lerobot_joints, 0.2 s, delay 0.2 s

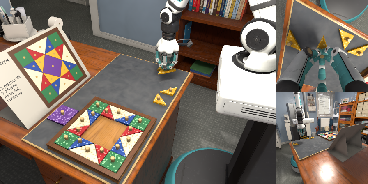R joints 27 21 134 -1 25 -77, 390 -167 105, -1 -1 -100, 62 79 -1, 8, tips 0 -12 147, 11 -4 146, 7 10 147, -8 10 147, -12 -4 147. Torso joints 686. Base. Camera 241 770 704, 23 -74 -63, -95 -30 1
{"j1.pos": 26.6, "j2.pos": 21.4, "j3.pos": 133.9, "j4.pos": -1.4, "j5.pos": 24.8, "j6.pos": -77.3, "grip.pos": 5, "thumb_x.pos": 0.0, "thumb_y.pos": -11.6, "thumb_z.pos": 146.7, "index_x.pos": 11.2, "index_y.pos": -3.7, "index_z.pos": 146.2, "middle_x.pos": 7.4, "middle_y.pos": 9.7, "middle_z.pos": 147.2, "ring_x.pos": -7.6, "ring_y.pos": 10.2, "ring_z.pos": 147.4, "little_x.pos": -11.7, "little_y.pos": -3.9, "little_z.pos": 146.8, "t1.pos": 686.2, "forward.pos": 0.0, "left.pos": 0.0, "turn_left.pos": 0.0}

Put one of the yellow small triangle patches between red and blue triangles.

{"j1.pos": 11.5, "j2.pos": 22.8, "j3.pos": 131.4, "j4.pos": 0.3, "j5.pos": 25.8, "j6.pos": -64.2, "grip.pos": 0, "thumb_x.pos": 0.0, "thumb_y.pos": 1.6, "thumb_z.pos": 138.7, "index_x.pos": -5.1, "index_y.pos": 1.6, "index_z.pos": 135.3, "middle_x.pos": -5.6, "middle_y.pos": -6.3, "middle_z.pos": 134.2, "ring_x.pos": 4.8, "ring_y.pos": -6.8, "ring_z.pos": 134.5, "little_x.pos": 6.5, "little_y.pos": 1.9, "little_z.pos": 134.9, "t1.pos": 686.2, "forward.pos": 0.2, "left.pos": 0.1, "turn_left.pos": 0.0}
